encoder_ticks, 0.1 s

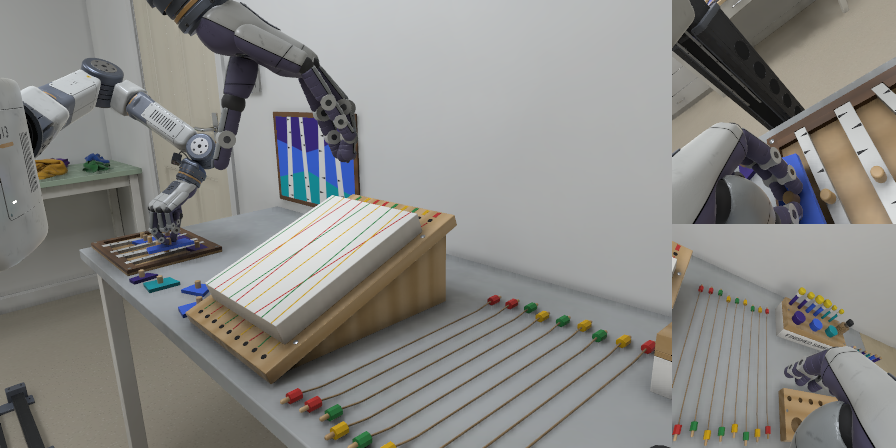R joints -2 115 19 111 102 -63 30, 489 -388 332, 0 0 -100, 100 0 0, 96, tips 15 -12 123, 21 106 124, 4 106 125, -13 107 122, -28 104 102. L joints -43 112 16 115 128 -79 -125, 300 359 56, -4 2 -100, 85 53 -3, 5, tips 15 -36 124, 24 -55 126, 7 -57 125, -10 -40 64, -21 -39 58. Torso joints 617. Base. Camera 423 -898 397, 21 94 -27, 97 -24 -5
2029,3358,2260,3307,3206,1336,2391,96,15,-12,123,21,106,124,4,106,125,-13,107,122,-28,104,102,1555,3319,2234,3361,3503,1154,622,5,15,-36,124,24,-55,126,7,-57,125,-10,-40,64,-21,-39,58,617,0,0,2048

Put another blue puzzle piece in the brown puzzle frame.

2029,3358,2260,3308,3206,1336,2391,96,15,-12,123,21,106,124,4,106,125,-13,107,122,-28,104,102,1529,3304,2237,3346,3506,1167,590,0,16,-39,124,23,-53,125,7,-56,125,-10,-40,64,-21,-39,58,617,0,0,2048
